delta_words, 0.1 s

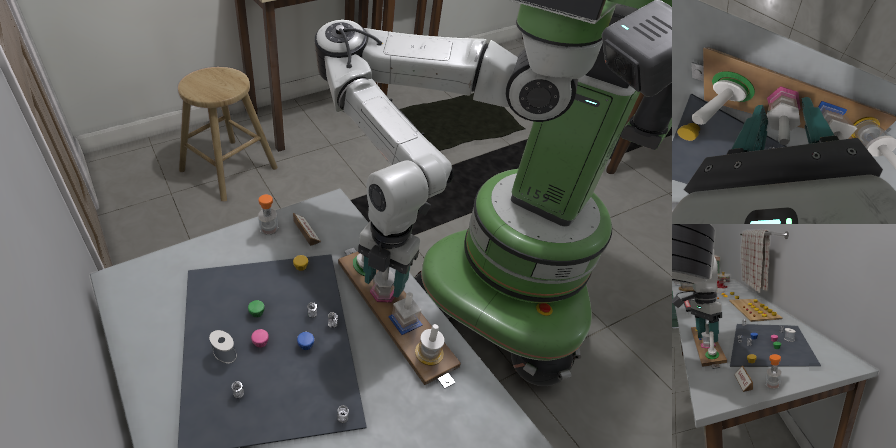R 96 756 618, 0 100 0, 85 0 -53, 50. Base. Camera 802, 0 70 71, 100 -1 0

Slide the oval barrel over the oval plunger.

R up 1 tipaway 0
